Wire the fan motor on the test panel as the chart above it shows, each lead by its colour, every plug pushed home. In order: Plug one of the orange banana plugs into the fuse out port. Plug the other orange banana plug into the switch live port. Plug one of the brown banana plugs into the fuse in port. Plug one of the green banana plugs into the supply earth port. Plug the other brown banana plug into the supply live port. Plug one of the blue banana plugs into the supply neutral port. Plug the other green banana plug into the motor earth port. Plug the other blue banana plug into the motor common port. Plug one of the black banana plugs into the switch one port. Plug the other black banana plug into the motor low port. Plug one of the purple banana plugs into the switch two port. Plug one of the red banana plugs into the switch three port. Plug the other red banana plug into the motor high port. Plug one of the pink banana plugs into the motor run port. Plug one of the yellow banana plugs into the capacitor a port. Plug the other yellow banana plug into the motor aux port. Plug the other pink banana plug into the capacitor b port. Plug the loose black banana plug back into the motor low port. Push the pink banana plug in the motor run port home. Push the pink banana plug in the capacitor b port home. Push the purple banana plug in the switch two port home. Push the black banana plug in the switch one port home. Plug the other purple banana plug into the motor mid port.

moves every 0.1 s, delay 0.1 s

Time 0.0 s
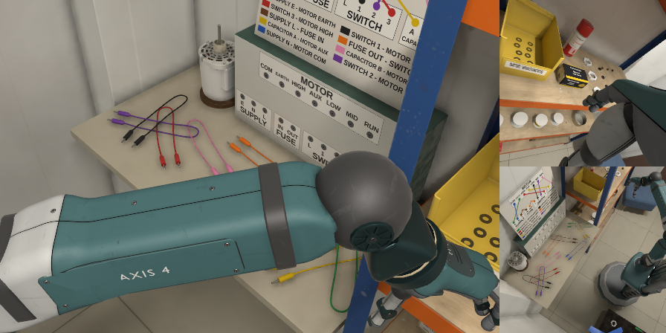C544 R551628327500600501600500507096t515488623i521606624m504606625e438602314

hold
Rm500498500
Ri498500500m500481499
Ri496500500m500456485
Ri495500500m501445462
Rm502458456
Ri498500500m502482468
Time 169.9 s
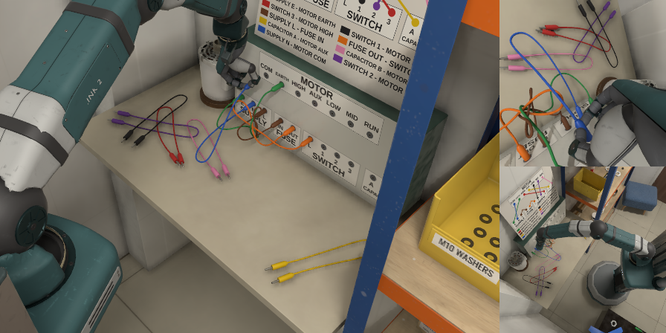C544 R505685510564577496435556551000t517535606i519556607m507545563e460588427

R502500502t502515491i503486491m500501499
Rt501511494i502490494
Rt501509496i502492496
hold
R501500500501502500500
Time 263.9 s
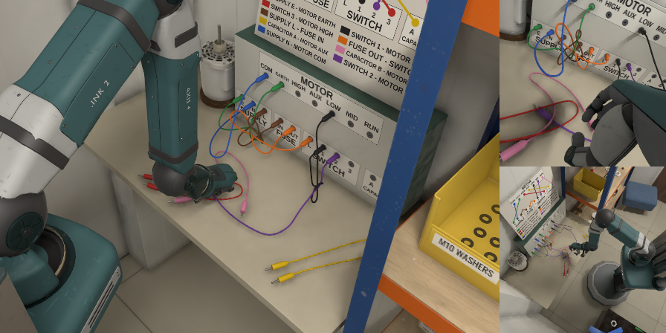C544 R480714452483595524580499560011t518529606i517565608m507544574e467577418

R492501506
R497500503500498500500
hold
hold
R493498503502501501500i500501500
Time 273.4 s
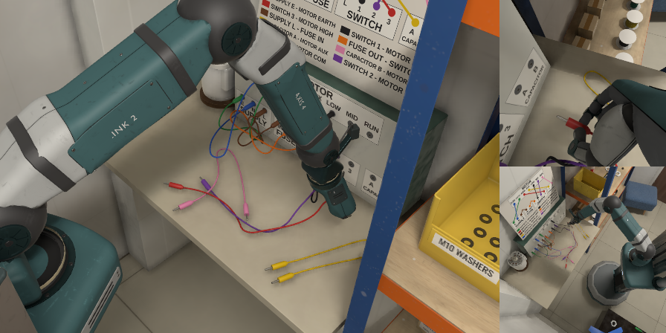C544 R547710450497572570543564436000t518535606i519556608m507545563e491584400

R503506531500499502500
R501505523500497500500
R501503516t502517490i504484489
R500501508t501515491i503486490
Rt501511494i502489493m500501499
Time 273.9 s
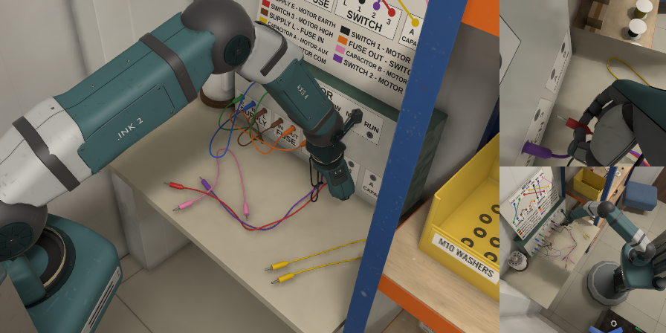C544 R548712461494572569543564437000t518535606i519556608m507545563e490590405

R500500500t501508496i502492495
Ri500491494
hold
hold
hold
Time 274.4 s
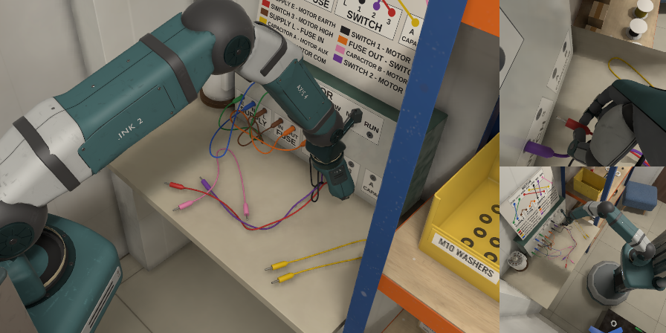C544 R548712461494572570543565437001t518535606i519556608m507546562e490590405

hold
R503499503500497498500
R506498505500494497500
R507498506500493497500
R507498505500493497500
R506499504
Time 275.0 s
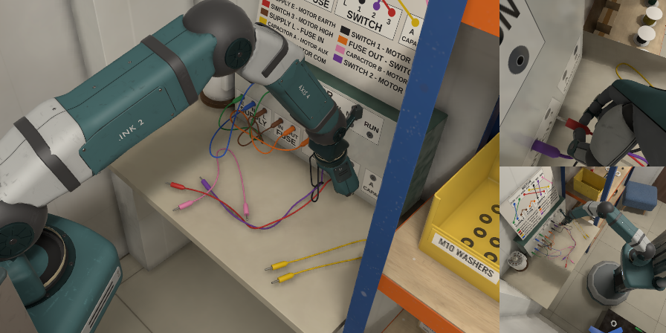C544 R551711463491572569551562441001t518535606i519556608m507546562e491592405

R505499504
R503500503500500500500
R503500503
R504500503
R504499502
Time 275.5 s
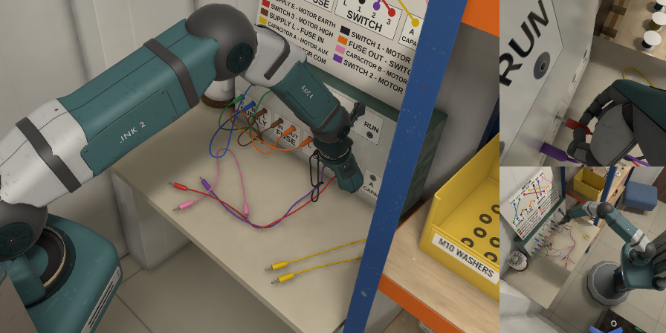C544 R553711465491572569552562442001t518535606i519556608m507546562e491593406

hold
R501499501
hold
hold
R501500501503503498500t501512494i503489492m500499501
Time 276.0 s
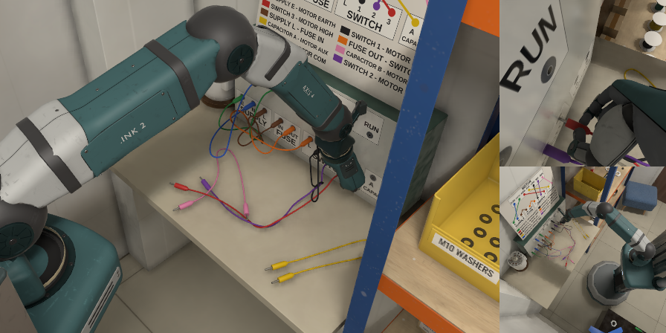C544 R553711466491572569552562442001t518535606i519556608m507546562e491594406

R502500501506506496500t501514493i503487491
R501500501507507495500t501513494i503488492
R501499501507506495500t501511495i502489493
R502499502505504497500t502511494
R503498503t502513493i502486491
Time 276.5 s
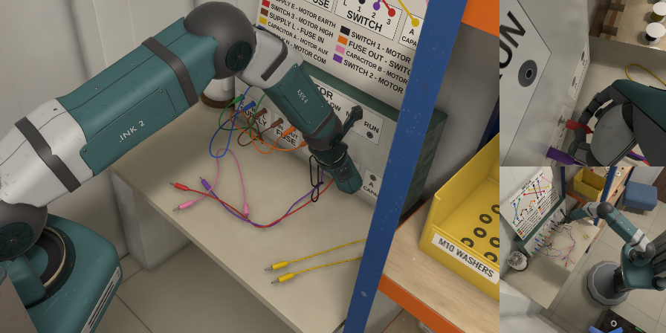C544 R554711466503565576551565443001t517535607i526556609m507545563e491592406

R504498505t502515491i497484488
R505497507t504517490i498483487
R505499507t505518489i503482486
R506499507i504482487
R507498507
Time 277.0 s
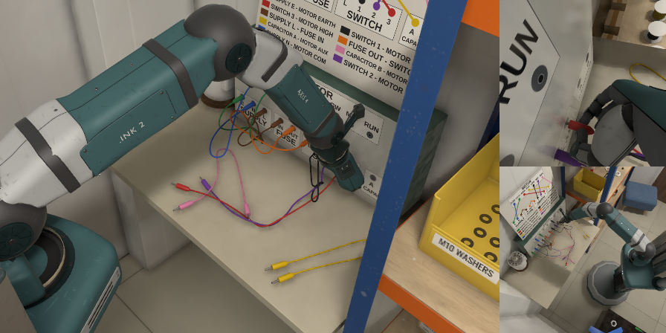C544 R556711468503565576551565443000t516536606i519556608m507545563e491594406

R508498508
hold
R505498505
R504499503
R502499501
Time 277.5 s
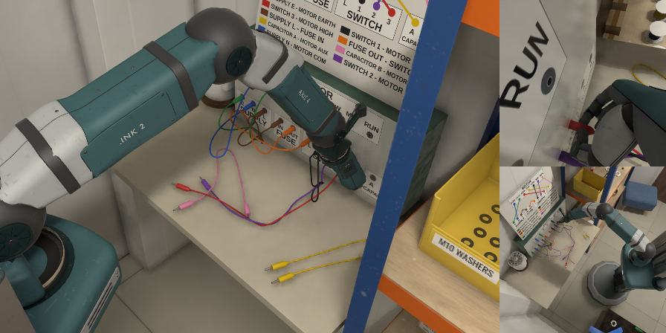C544 R556711469503564576551565443000t515536606i519556608m507545563e491595406

R500500500
R499500498
hold
Rt504519489i504482488
hold
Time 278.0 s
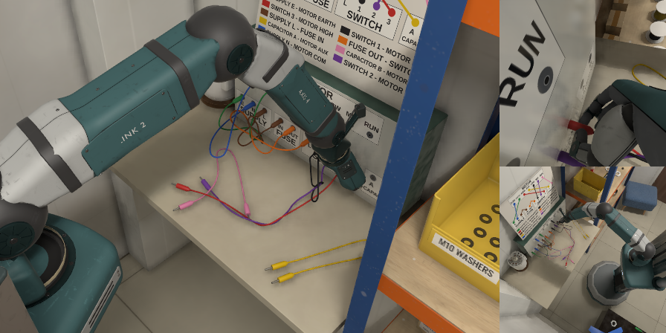C544 R556711469503564576551565444000t516535606i519556608m507545563e491594406

hold
Rt502510495i502490495
Rt501500500i500500499
Rt500498500i499502499
Rt500495501i499504499
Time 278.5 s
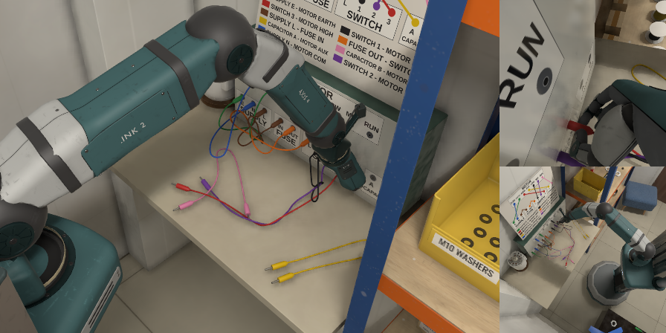C544 R556711468503564576551565443002t516534607i518557608m507545563e491594406

Rt500494501i499507500m500499503
Rt501494501i499506500m500499506
Rt502499499
Rt502502499i500501500m499500506
R499497496m499500506
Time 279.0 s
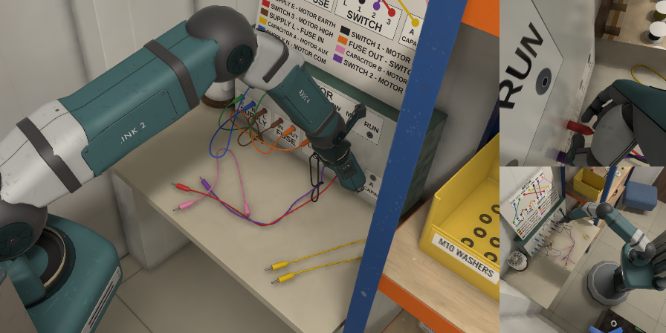C544 R556711468503565576551565443009t517530607i518564608m506544570e491594406

R499492490500501500500
R495485480500502500500
R488480470500503500500
R474481470498496498500
R455488480495482493500
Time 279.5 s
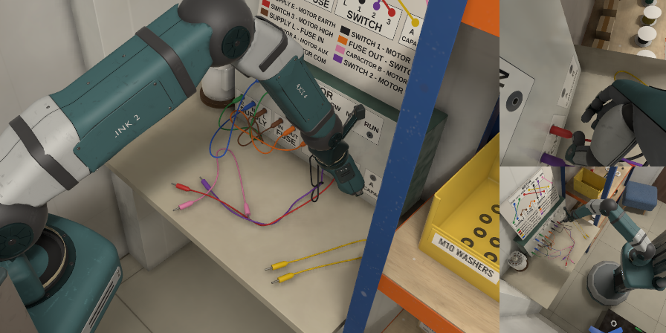C544 R549703456502566575554563444008t518531607i518564608m506543574e489582401

R443495494492469489500
R439498505490461486500m500500501
R439499511489457484500
R440500513489456483500
R440501514490456482500
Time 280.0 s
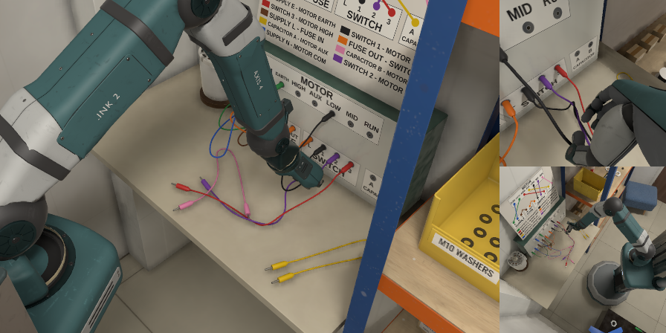C544 R520703457477579556591538484008t518531607i518564608m506543574e479571404

R440500514490456481500
R440501514490456481500
R439501514491456480500i500499500
R439506514492459481500
R439516512493463483500i500496499
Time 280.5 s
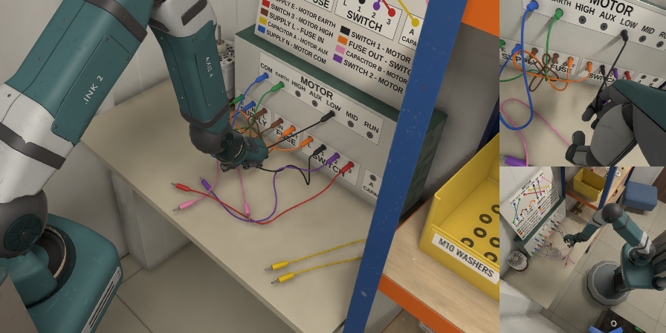C544 R492703462478595523585506552012t518531607i517571609m506544575e466568411

R444527508495471488500i501491498
R453534504497481493500i502486498
R473529506500491498500i501497499
R485523504500496500500
R490514503i500501500
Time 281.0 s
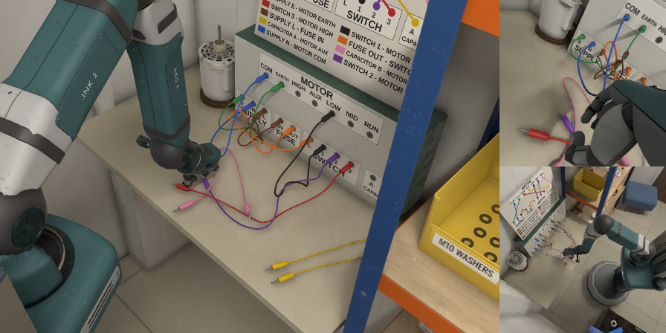C544 R473717464484598513565500576007t518531607i518562607m506543574e460579422

R493506501500499500500
hold
hold
hold
R496503503500499500500t500498500i499503500
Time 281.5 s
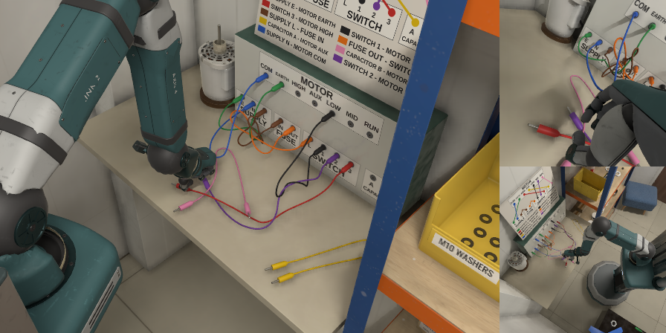C544 R472718464484598513565500576007t518531607i518563607m506543574e460580423

R491507506500498500500
R487513509501497500500t500498500
R485517510501496500500
R488520507
R494520503
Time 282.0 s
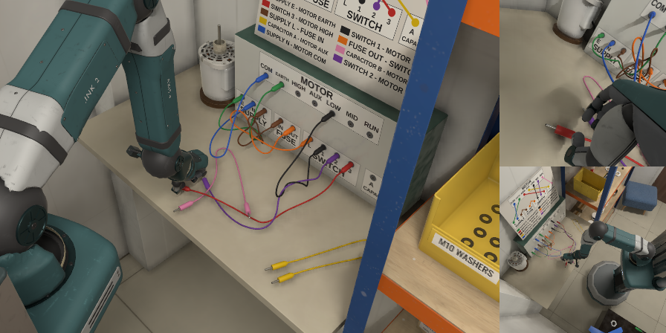C544 R466725468483598513561500580011t518529606i517566607m506543574e457587428

R498516501
R499511500
hold
R500502500
hold
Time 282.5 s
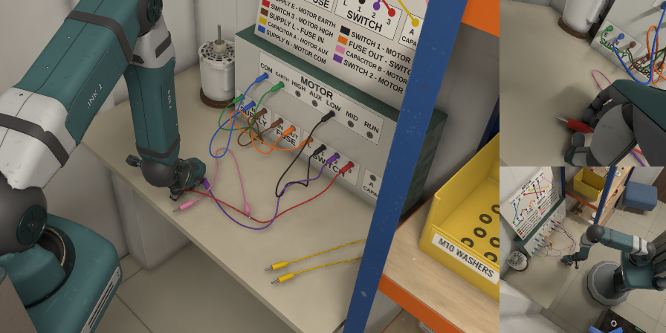C544 R465730468483598513560500580011t518529606i517566607m506543574e457592430

hold
Rt500505500i501495500
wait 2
Ri500495500
hold
Rt499497501i500495501
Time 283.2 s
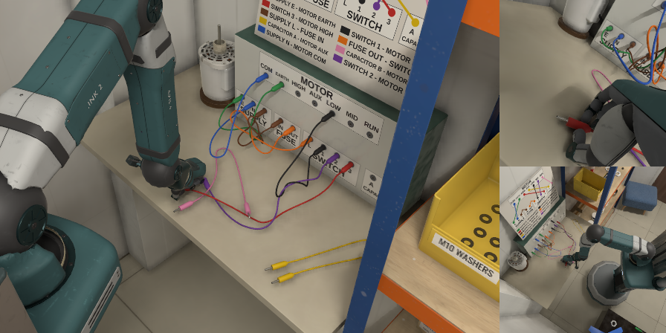C544 R465730468483598513560500580003t518533606i518560608m506543574e457592430

Rt500498500i500500501
Rt500502499i500498499m500500499
Rt501507497i501495496m500500497
Rt501510496i502491495
Rm500500497
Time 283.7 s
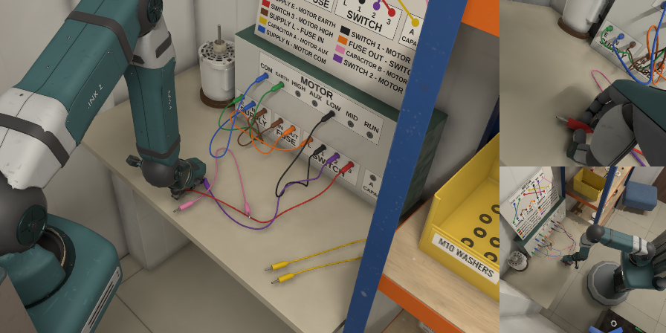C544 R465730468483598513560500580000t518535605i519557606m506543572e457592430

Rt500507498i501493498m500500497
R500498500500499500500t500504499i500496499m500500497
R500494500499499499500t500503499m500500497
R500491500i500497498m500500497
R500488500m500500497
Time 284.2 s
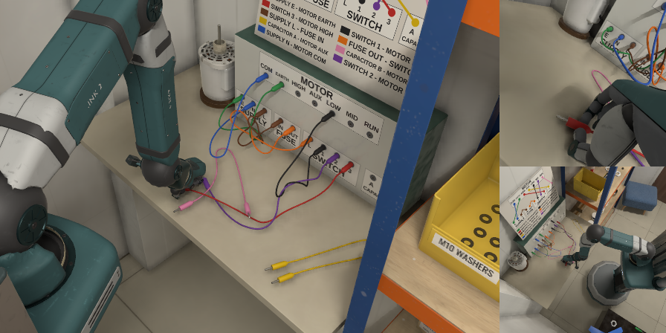C544 R465729468483598512560500580001t518534606i519557608m506543568e457590429

R499488500500500500500m500500497
R499488500i501496498m500500497
R500491500
Rm500501498
R500499500
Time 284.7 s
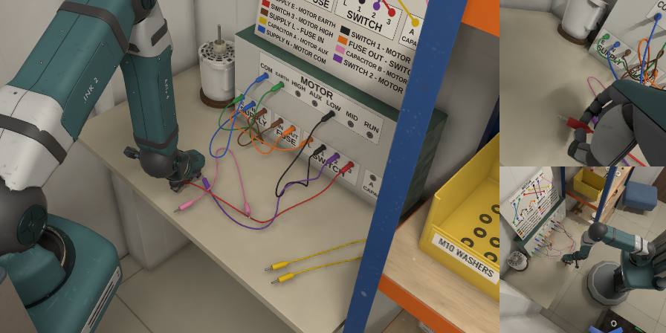C544 R465723468484598512560500580001t518535606i519557608m506544564e456585427

hold
hold
R500491500t501505498i501494497
R501481500500501500500t501507497i501492496
R505469501500505503500t501508497i502491496
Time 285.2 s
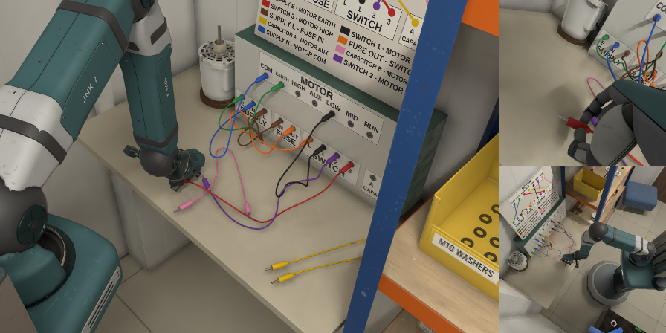C544 R465720468483598512560500580001t518535606i519556607m506544563e456582426

R511463503500512508500t501509496
R519465505500521514500t501510496
R526473507500529519500t501508496
R530479508501533520500t501508496m500501500
R532482508501535520500t501509496i500491495
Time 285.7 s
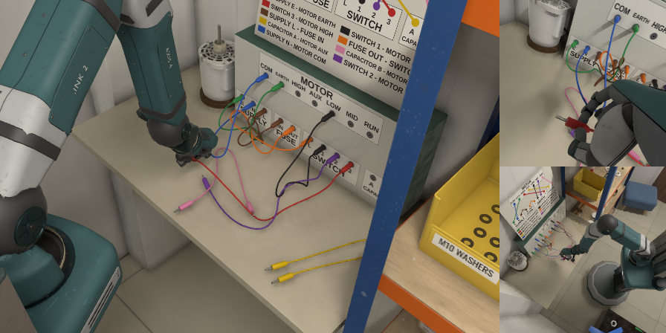C544 R473705471468592521581516556000t518535606i521556608m506545563e458569417

R532483508500535519500t501511494i500489493
R531484508500534519500t502513493i501487492
R531484508500534517500t502515492i501486491
R531484508500535516500t502516491i502484490
R531484508500535516500t503518490i504483489
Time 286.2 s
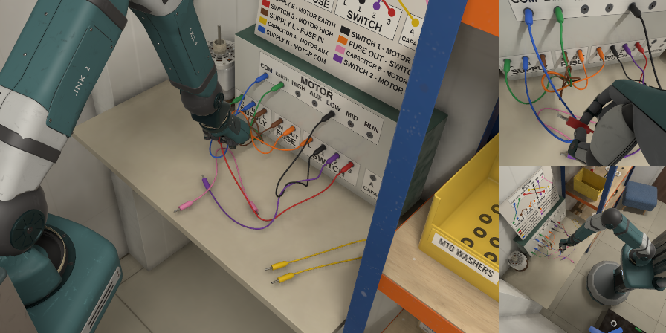C544 R490695477460578548587548495000t518536606i519556608m506545563e462566412

R530484509500535515500
R531483509499535514500
R532484510499534513500
R534486515498532512500
R535489519498529510500
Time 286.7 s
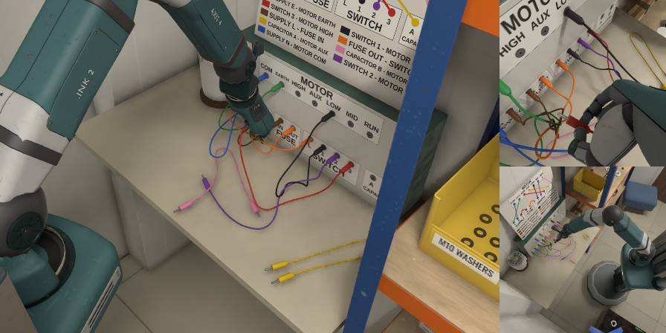C544 R506687484477571566554566448000t518536606i519556608m506545563e466568411

R533495521499519506500
R527500521500509502500
R519503517
R513502512
hold
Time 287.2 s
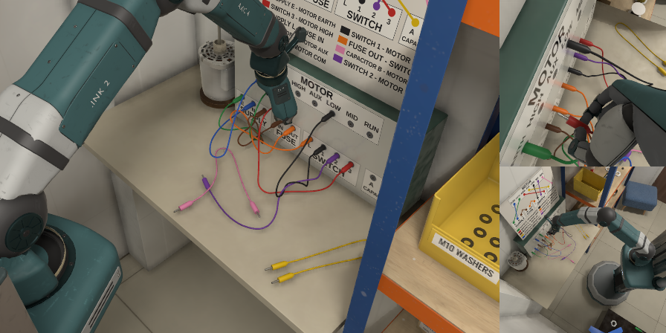C544 R519686494485571569540568439000t518536606i519556608m506545563e471577416

R502500501t501514492i503486491
Rt501510495i502490494m500500499
R500500500500501500500t501507497i502492496
hold
R500500500500500500500
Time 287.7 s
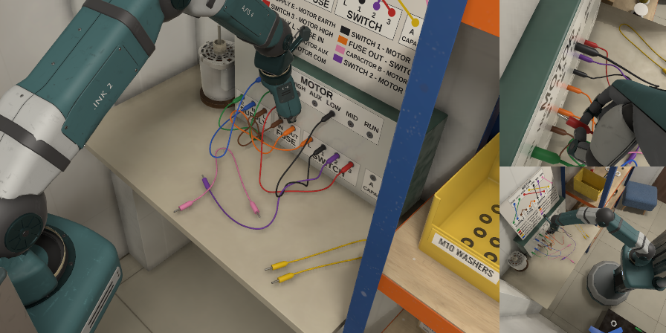C544 R519686494486571569540568439000t518535606i520556608m506545562e471578416

hold
hold
hold
R501500501
R502500502499499501500
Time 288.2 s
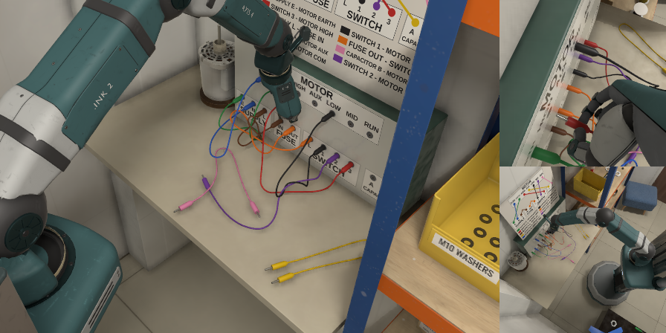C544 R519686494486571569540568439001t518535606i520556608m506545562e471578416

R503500503
R504500504
R504500503
R503500503
R502500502
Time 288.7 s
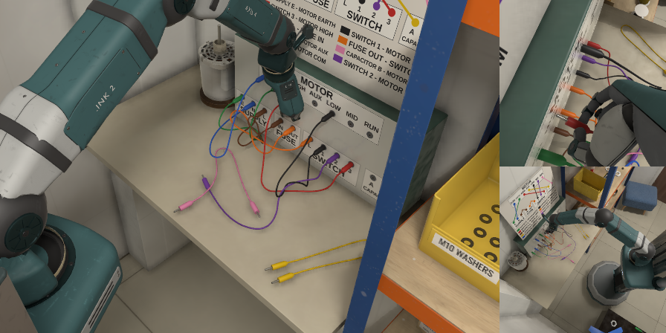C544 R521686496485572568540567438001t518535606i520556608m506545562e472580417

R502500502
R503498500500501500500
R503497499
R503496499t501509496i500490494m500500501
R503497499t502511495i501489493
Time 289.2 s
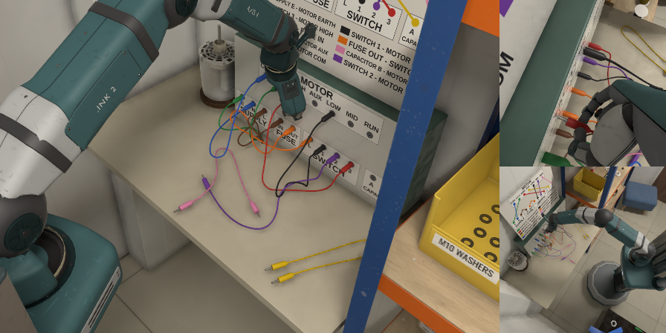C544 R522686496485572568540567438001t518535606i520556608m506545562e472581417

R502498499t502513493i502487492
Rt503515492i503486491
Rt503517490i502484489
Rt504518489i503483488
R500499500501501500500
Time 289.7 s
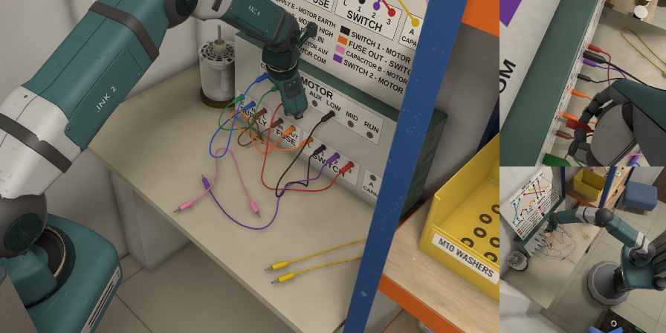C544 R522685496485572568540567438000t517535606i519555607m506545563e472580416

R501499500504505498500i503484489
R501499500508508497500
R501500500510510496500
R501499500510510497500
R503499501506507498500
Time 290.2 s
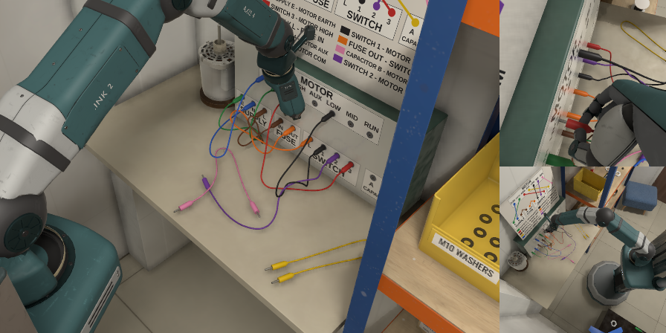C544 R523685497497563578535573442000t517535606i519555607m506545563e471577415

R505498502
R506497503501501500500
R507497504
R508497505
R509497507
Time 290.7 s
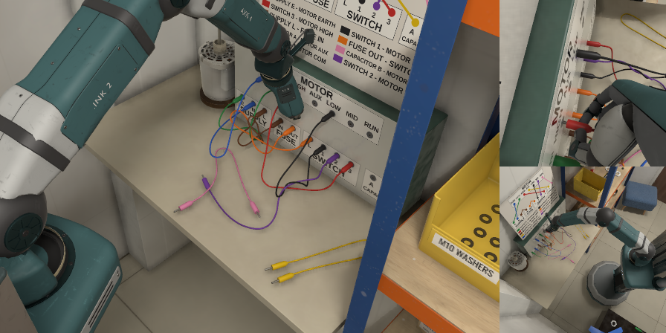C544 R524684498499562579534574442000t516535606i519556607m506545563e471578415

R509497508
R509497508
R508497507
Rt504518489
R505497503
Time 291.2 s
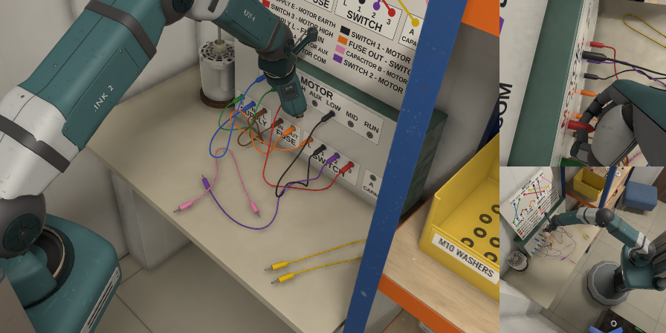C544 R525685499500562579534574442000t515536606i519556608m506545563e472579416

R503498501
R500499499
R499499498
R499499498500500500500
hold
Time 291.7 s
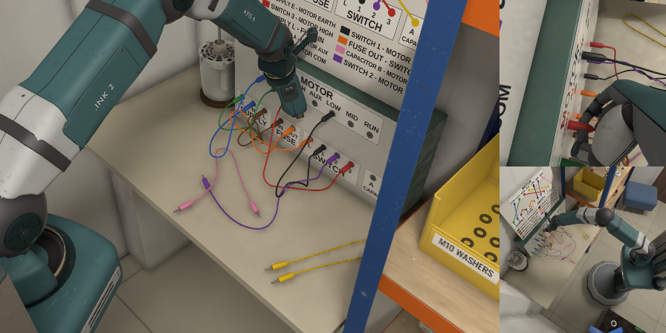C544 R525685499500561579534574443000t515536606i519556608m506545563e471578416

R500499499
hold
Rt504514492i503487492
Rt501505498i501495498
Rt500499500i500501500
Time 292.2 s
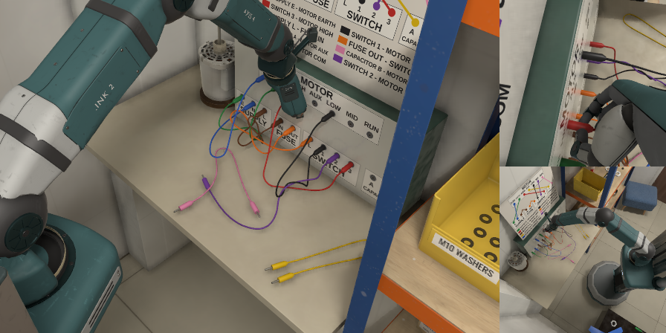C544 R525685499500561579534574443000t515536606i519556608m506545563e471578416

Rt500497500i500503500
Rt500495499i500504499
Rt501494500i499506499m500499505
Rt502497501m500498507
Rm500498507
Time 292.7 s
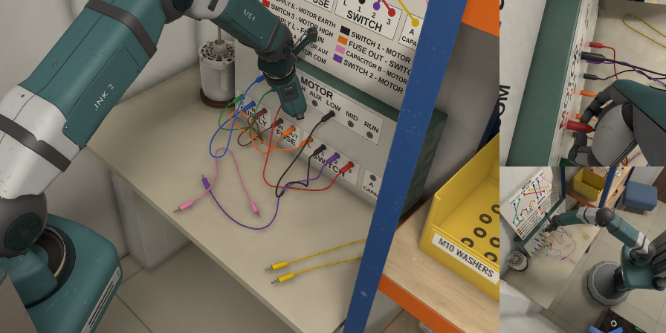C544 R525684499500561579534574443009t516529606i518563607m506544567e471578416

R500499499t502501500m500500506
R500494493500501500500m500500505
R499489485i500499500m500500502
R492483474500502500500m500500502
R485482465500499499500
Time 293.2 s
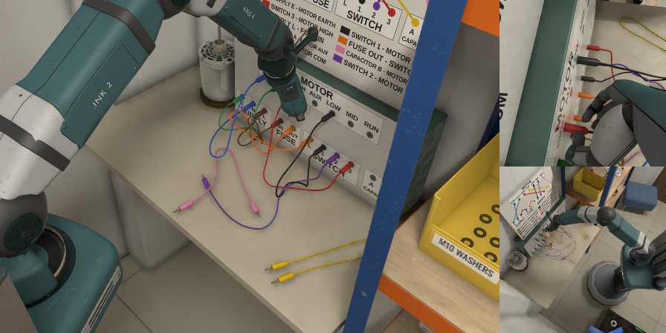C544 R524680493501561579533575442008t518530606i518564607m506543573e470572412

R481492461498487494500
R481505463496473488500
R486515468494465483500
R491518473493463481500
R494519475492462480500
